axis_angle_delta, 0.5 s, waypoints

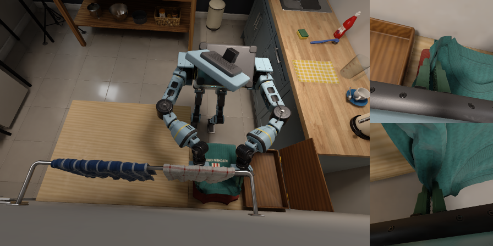R 771 -137 117, 72 2 -70, -1 100 1, 6. L 773 96 113, 71 0 -70, 0 -100 0, 8. Base. Camera 875 -239 1131, -42 1 -91, -5 100 4

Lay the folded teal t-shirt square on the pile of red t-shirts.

right position: 2.5 0.0 -2.6; rotation: -0.68 -0.73 -0.06 0.5; gripper: 0.5
left position: 2.4 0.1 -2.8; rotation: 0.10 -0.79 0.60 0.8; gripper: 0.5
base: 0.0 0.0 0.0
